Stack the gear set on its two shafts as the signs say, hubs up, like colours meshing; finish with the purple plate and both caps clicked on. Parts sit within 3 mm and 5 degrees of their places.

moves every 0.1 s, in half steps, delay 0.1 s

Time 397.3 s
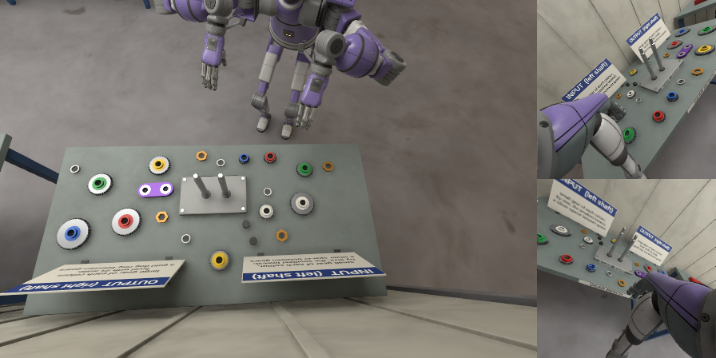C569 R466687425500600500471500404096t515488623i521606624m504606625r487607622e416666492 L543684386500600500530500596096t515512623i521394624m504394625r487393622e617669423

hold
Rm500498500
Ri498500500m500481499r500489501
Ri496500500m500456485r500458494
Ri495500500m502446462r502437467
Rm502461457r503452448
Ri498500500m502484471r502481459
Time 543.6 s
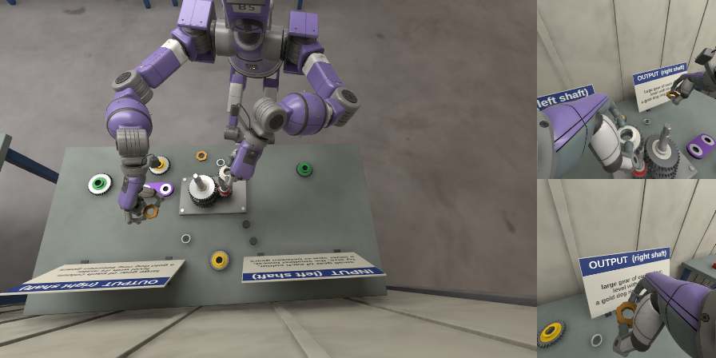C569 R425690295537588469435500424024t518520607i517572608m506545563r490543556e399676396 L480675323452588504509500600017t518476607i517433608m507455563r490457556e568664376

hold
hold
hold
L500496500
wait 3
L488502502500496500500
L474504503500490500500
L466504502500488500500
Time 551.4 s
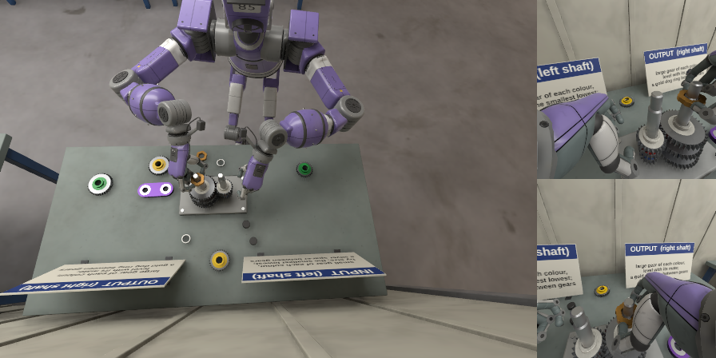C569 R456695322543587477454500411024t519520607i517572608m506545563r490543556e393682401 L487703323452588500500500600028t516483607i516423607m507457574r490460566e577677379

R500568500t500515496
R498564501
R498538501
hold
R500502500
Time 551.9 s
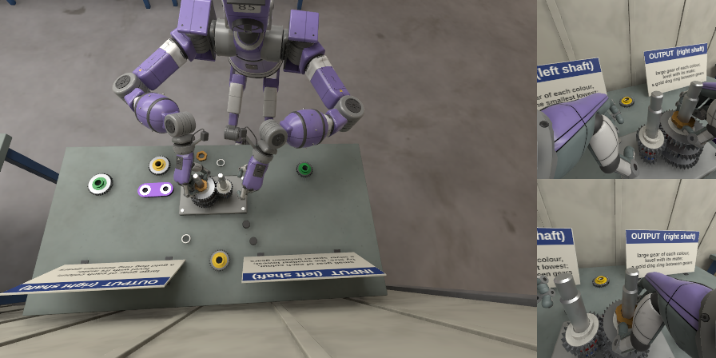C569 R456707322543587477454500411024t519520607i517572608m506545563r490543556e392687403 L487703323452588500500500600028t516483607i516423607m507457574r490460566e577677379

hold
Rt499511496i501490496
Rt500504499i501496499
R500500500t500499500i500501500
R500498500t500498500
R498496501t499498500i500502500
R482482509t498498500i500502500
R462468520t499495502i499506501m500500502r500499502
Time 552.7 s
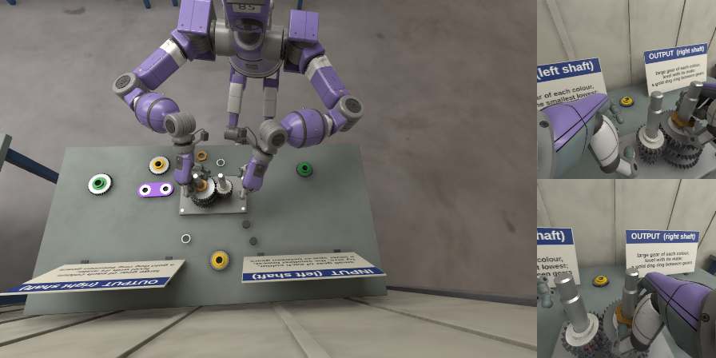C569 R456706322543587477454500411027t518518607i517575608m506545563r490543556e391687404 L487703323452588500500500600028t516483607i516423607m507457574r490460566e577677379

R446470528t498494504i498507504m500499506r500499505
R444482529m500498507r500497506
R462492520t498499502m500499507r500498506
R485496510i500500501m500500505r500499505
Rm500500504
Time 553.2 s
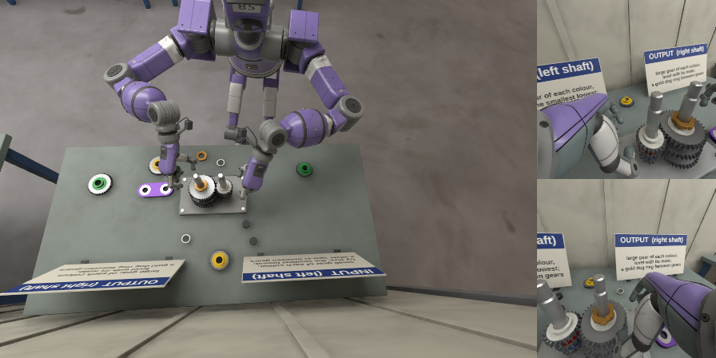C569 R445701328543587477454500411036t515512611i515582612m506543571r490540563e384684412 L486703323452588500501500600028t516483607i516423607m507457574r490460566e577677379

Rm500500502r500500502
L499500506500498500500t500499500
L491496530500490500500t500497500i500503500m500500499e500490500
L481494556500482500500t501499500i500501500m499500500e495488497
L473506572500474500500e480494491
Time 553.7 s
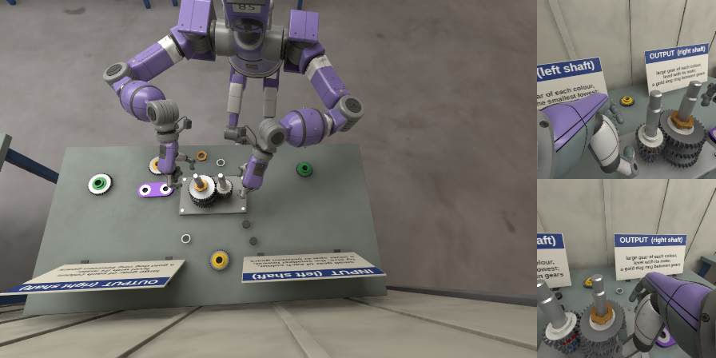C569 R445701328543587477454500411035t515512611i515582612m506543574r490540566e384684412 L486703325452588499498500600026t516482606i516424607m507457574r490460566e577677379

L472526577500468500500t500501500e474506487
L471546579500464500500
L471560582500464500500
L469568586503462500500m501500500
L469566583501464502500e415538481
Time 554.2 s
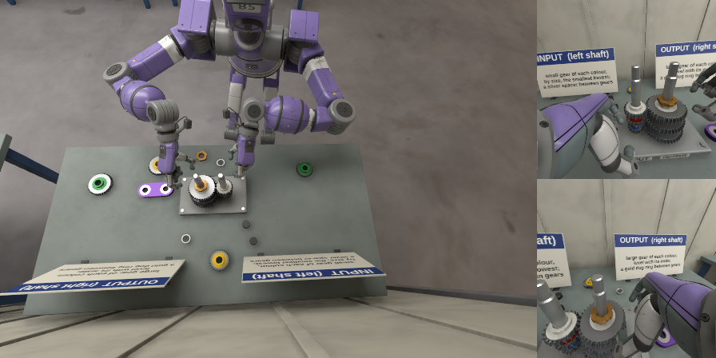C569 R445701328543587477454500411035t515512611i515582612m506543574r490540566e384684412 L479710344454587485470501596026t516482607i516424607m506457574r490460566e569679376

L472558574500468500500e416536485
L476550563500472500500e421536491
L486530537502482499500
L494512515
R502500499 L501502502
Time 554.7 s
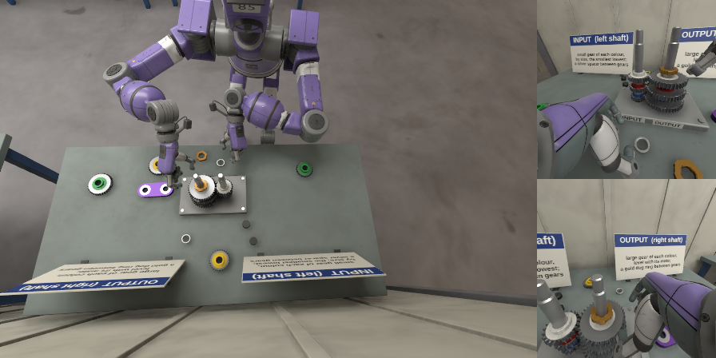C569 R444701328543587477454500411035t515512611i515582612m506543574r490540566e384684412 L473723360458587474447500585026t516482607i516424607m507457574r490460566e550688372

hold
hold
hold
hold
L481518489
L465536479
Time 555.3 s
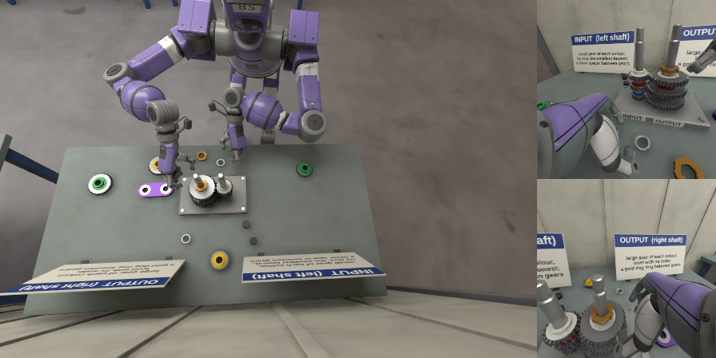C569 R445701328543587477454500411035t515512611i515582612m506543574r490540566e384684411 L472725360459587474446500584026t516482607i516424607m507457574r490460566e549689373

L460548476
L468546479
R500500500 L481542489e485516504
L493534498e494510502
L500518500
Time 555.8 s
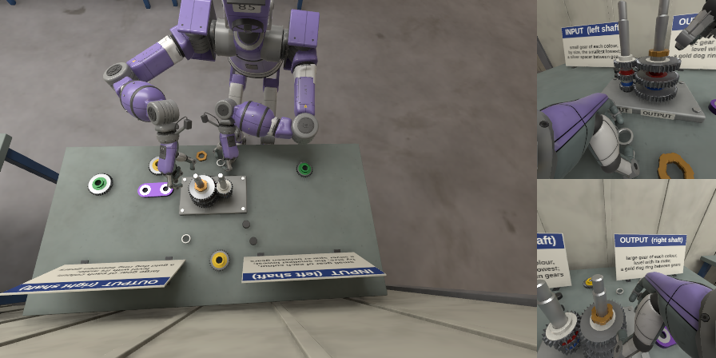C569 R445701328543587477454500411035t515512611i515582612m506543574r490540566e384684411 L465735356459588474447500585026t516482607i516424607m507457574r490460566e544694373

hold
L500504500
hold
Lt500497500i500502501
Lt501492500i501508501
Lt501488500i501512501
Li501511500
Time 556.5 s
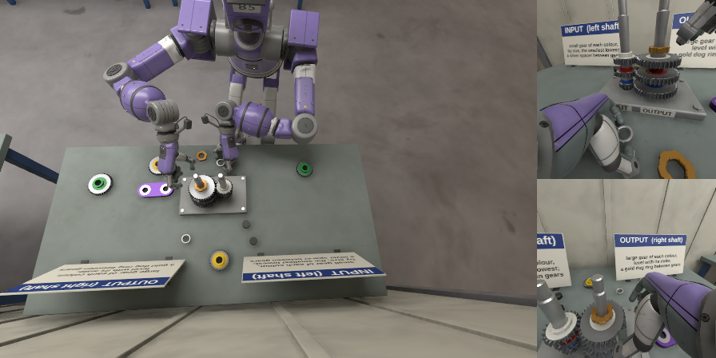C569 R445701328543587477454500411035t515512611i515582612m506543574r490540566e384685411 L465736356459587474447500585019t517477606i517430608m507457574r490460566e544694373

Lt500498500i500500499
Lt499502499i501503498m500500499
Lt499498497i501507496m500500497r500500497
Lt499495498i502510496m500500497
Lm500500497r500500497
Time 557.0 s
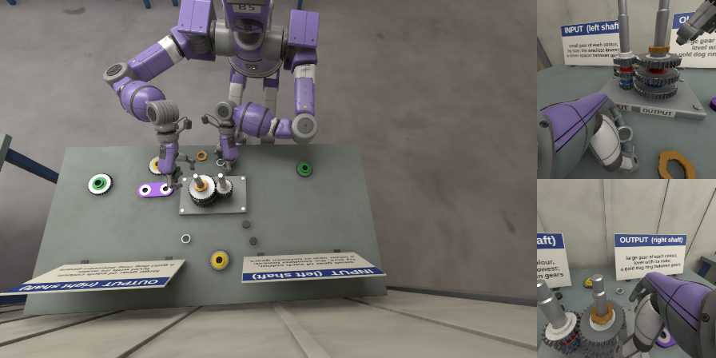C569 R445701328543587477454500411035t515512611i515582612m506543574r490540566e384685411 L465736356459587474447500585015t518476606i517433607m507457572r490460564e544694373

Lt500491497i502511496m500500497r500500497
Li502512496m500500497
Lm500500497r500500497
hold
L502500499m500500497r500499497
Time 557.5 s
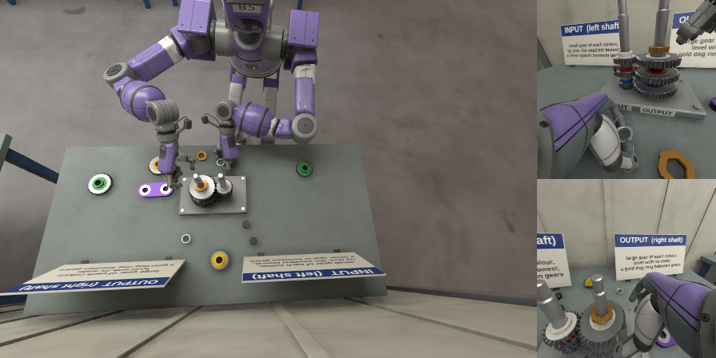C569 R445701328543587477454500411035t515512611i515582612m506543574r490540566e384685411 L465736356459587474447500585015t518475606i518433608m507456567r490460559e544694373

L502490499
L500476497
L500458497t500495498i501509496m500499498r500499499
L500446497500502500500t499498499i500507498
L502436493500508500500r500499499e512462493
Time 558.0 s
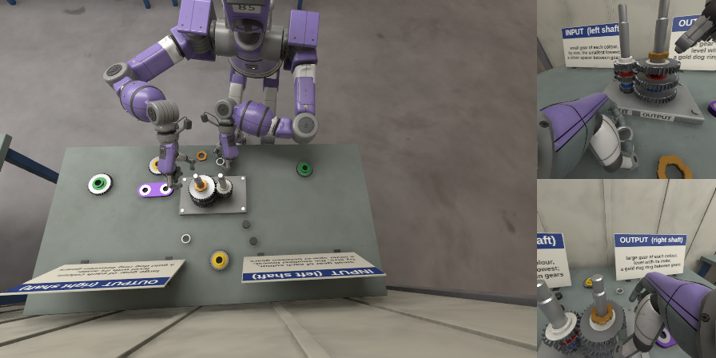C569 R445701328543587477454500411035t515512611i515582612m506543574r490540566e384685411 L465732356459587474447500584015t518475606i518433608m507456564r490458557e544692373

L507426487500512500500e522452493
L509416480500518500500i501507497e536446494
L510410474500524500500e544446498
L512402470500528500500e550444501
L513398469500530500500e552448504
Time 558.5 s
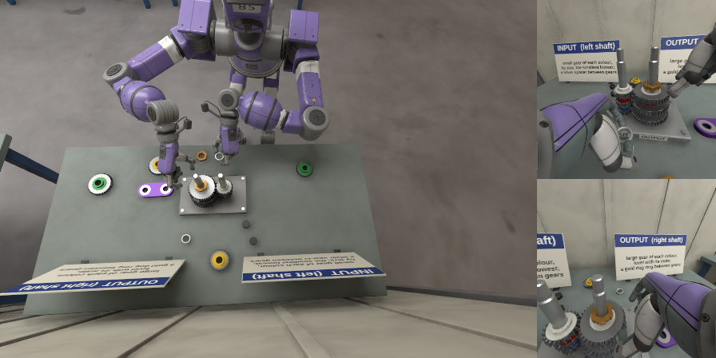C569 R445701328543587477454500411035t515512611i515582612m506543574r490540566e384684411 L467710351456588481460500592015t517475607i517433609m507455563r490457556e553678372

L514398466500530500500e542452508
L514398466500532500500e539452510
L514404466498532501500
L514412463498532501500
L516428456500532500500
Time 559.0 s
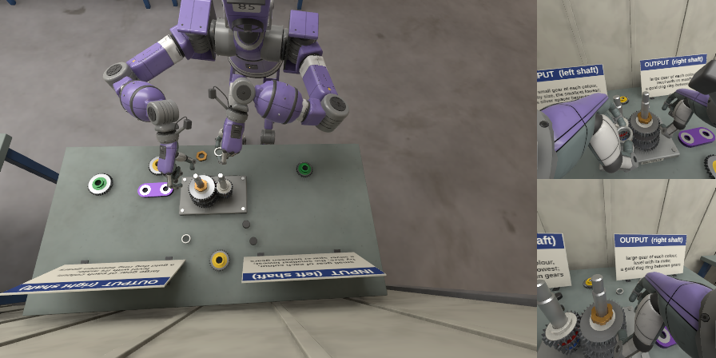C569 R445701328543587477454500411035t515512611i515582612m506543574r490540566e384684412 L471684343452587493487500599015t517475607i517433609m507455563r490457556e563667374

L518446449500532500500
L525476439500530500500
L528498432500528500500
L526516436498524501500t500497498
L522520444498518501500
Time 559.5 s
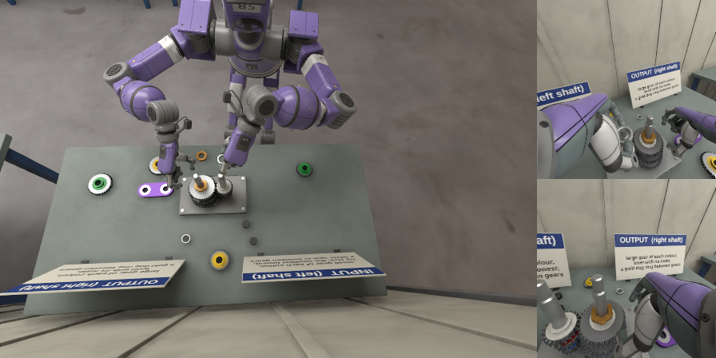C569 R445701328543587477454500411035t515512611i515582612m506543574r490540566e384684412 L476676331452588506511499599015t517475607i517433609m507455563r490457556e566667375

L516518462500512500500t500498499
L508510478500506500500t500497499
L504506492t500498499e503498500
L502504496498502501500e507496502
Le503498500
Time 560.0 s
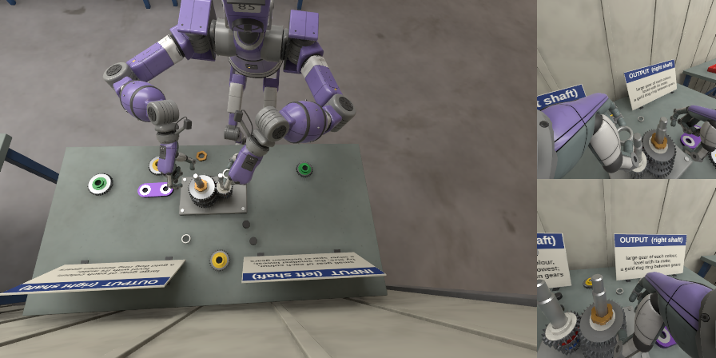C569 R445701328543587477454500411035t515512611i515582612m506543574r490540566e384685411 L479679322452587510521500598015t518475607i517433609m507455563r490457556e567670375

hold
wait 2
L500500500
hold
hold
L487502503
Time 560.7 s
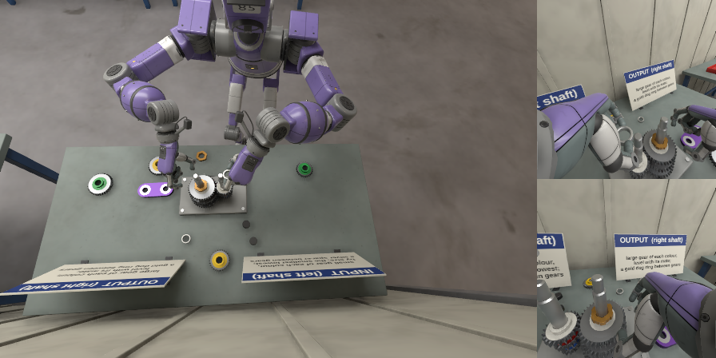C569 R445701328543587477454500411035t515512611i515582612m506543574r490540566e384685411 L479679322452587510522500598015t518475607i517433609m507455563r490457556e567670375

L475504504
L467506506
L471506505
L481514505
L493524501
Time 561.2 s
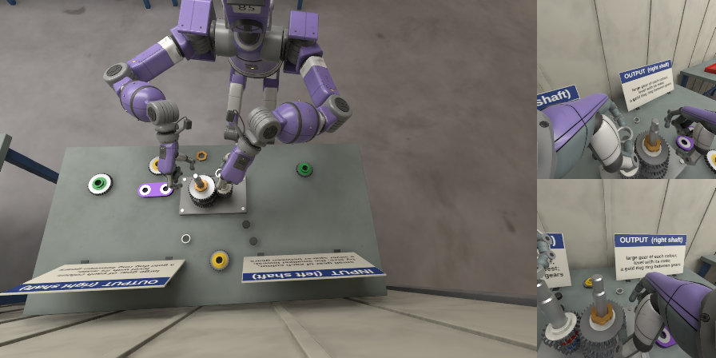C569 R445701328543587477454500411035t515512611i515582612m506543574r490540566e384685411 L473681323452587510522500598015t518475607i517433609m507455563r490457556e563671374

L500530500
L500530500
L500528500
L500530500
L502530499
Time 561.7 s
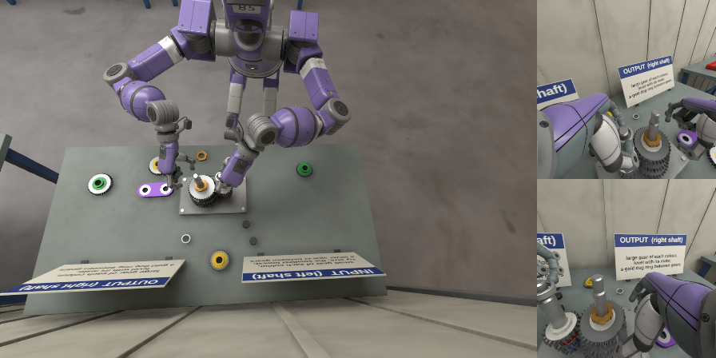C569 R445701328543587477454500411035t515512611i515582612m506543574r490540566e384685411 L473689323452587510522500598015t518475607i517433609m507455563r490457556e564675374

L500534500
L500548500
L500562500e509526505
L500570500
L500560500
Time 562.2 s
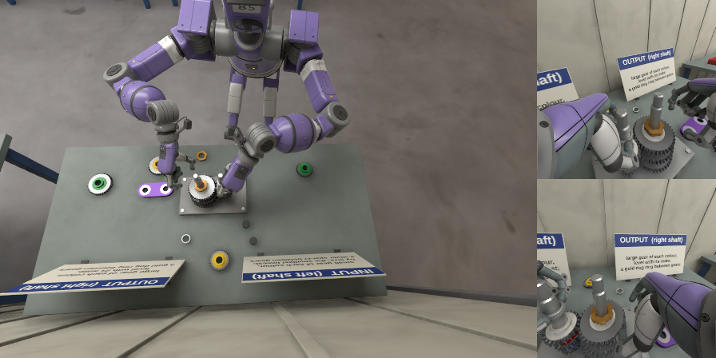C569 R445701328543587477454500411035t515512611i515582612m506543574r490540566e384685411 L473700323452587510522500598015t518475607i517434608m507455563r490457556e566680375

L500542500
L500514500
hold
Lt498496498i501508497
Lt499498499i501505498
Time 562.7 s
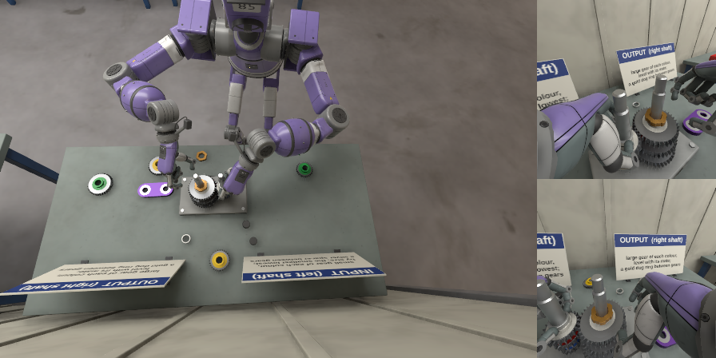C569 R445701328543587477454500411035t515512611i515582612m506543574r490540566e384684412 L473707323452587510522501598015t518475607i517434608m507455563r490457556e567685376

Lt500499500i501502500
L500500500t500501500i500499500
Lt500502500
L503496498t500502500i499498500
L521482494t500503500i500498500
L541468490t499506500i499493499m500500502r500501502
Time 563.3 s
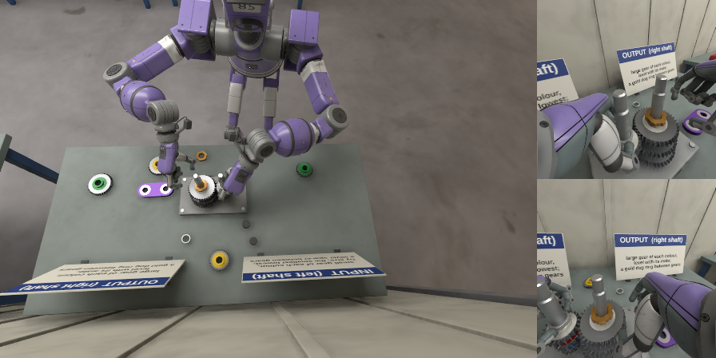C569 R445701328543587477454500411035t515512611i515582612m506543574r490540566e384684412 L473706323452587511522500598019t518477607i517431608m507455563r490457556e568684376

L560470488t498506499i499493499m500501506r500501505
L564482487t498503500m500502507r500502506
L544492491t499500500m500501507r500501506
Lm500500505r500501505
hold
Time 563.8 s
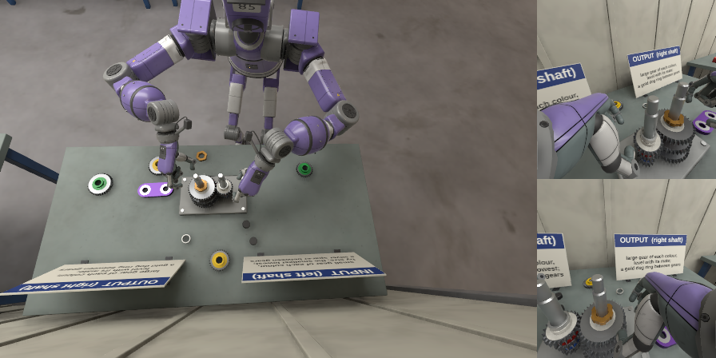C569 R445701328543587477454500411035t515512611i515582612m506543574r490540566e384684412 L486701320452587510522500598026t516482607i516424607m507457572r490460563e575683379

L499500498
R496500501501500502500t501503496i501497496 Lr500500501
R470506504504502505500t500502500i500498500
R438512506505502506500t500506499i500493499m500500499r500501499 Lm500500501
R412518509506504511500t500502497i500497497m500500501r500500501
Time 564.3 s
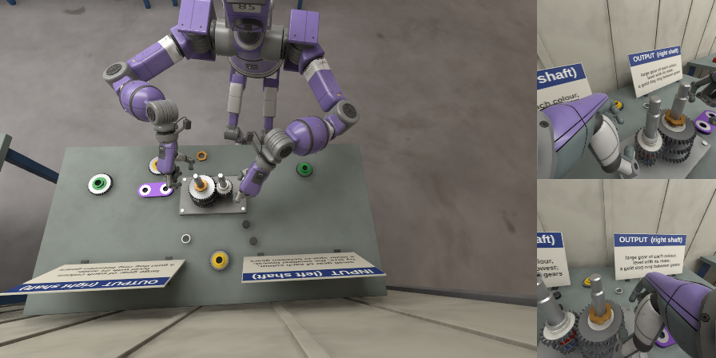C569 R442701328542588478453500412032t516514609i516579610m506543574r490540566e383684412 L486701320452587510522500598026t516482607i516424607m507457574r490460566e575683378

R397520508507504512500t500504500i501496498m500500499r500500499
R395522510508504514500t500508498i501492496m500500497r500500497
R391522511508504514500t501499498i500501499m500500501r500500501
R393522511508504514500t501497498m500500502r500500502
R389522509508504514500
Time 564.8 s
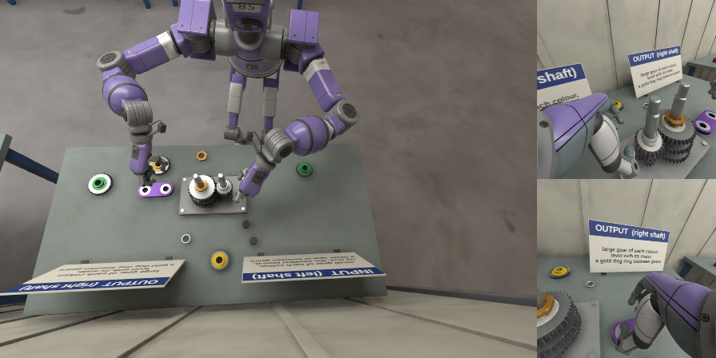C569 R414707331531594483450501413023t516520607i517573607m506543573r490540565e376682426 L485701320452587510522500598026t516482607i516424607m507457574r490460566e575683378

R391522511508504514500
R392522509508506514500i500501500
R391522511508506514500
R391522511508504514500
R392522509508504514500
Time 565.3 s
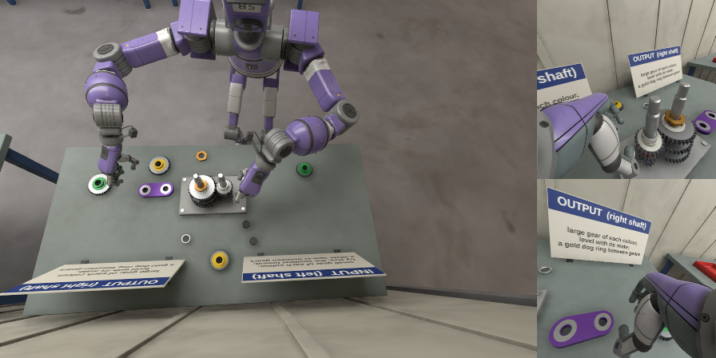C569 R388712333520597489447501415028t516518607i516577607m506543574r490540566e373682431 L485701320452587510522500598026t516482607i516424607m507457574r490460566e575683378

R389522509508504517500
R392522509508506517500
R396522511508506514500e500496500
R405520509507504512500e501494494
R423514506506502511500
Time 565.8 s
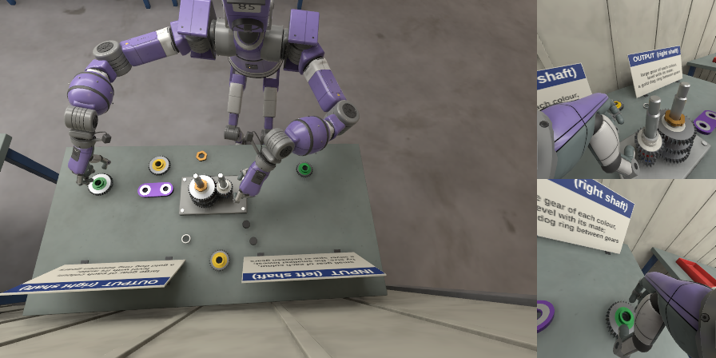C569 R360718336508600496444501417028t516517607i516577607m506543574r490540566e372681433 L485701320452587510522500598026t516482607i516424607m507457574r490460566e575683378

R454510503
R483504501 L500498500
hold
hold
hold
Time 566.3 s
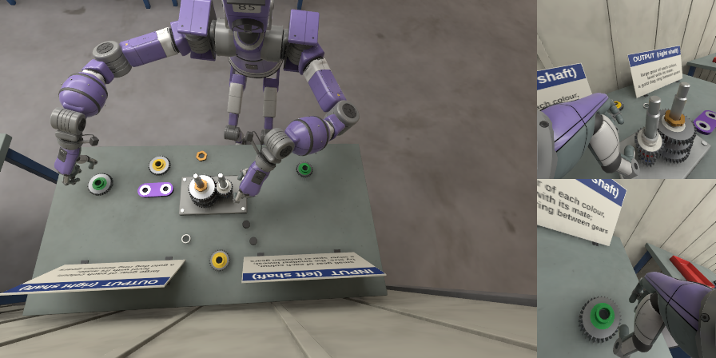C569 R349720337503600498443500418028t516517607i516577607m506543574r490540566e373681432 L485701320452587510522500598026t516482607i516424607m507457574r490460566e575683378

R500500500
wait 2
R514520489
R527538479500502500500
R530550476
R522550483
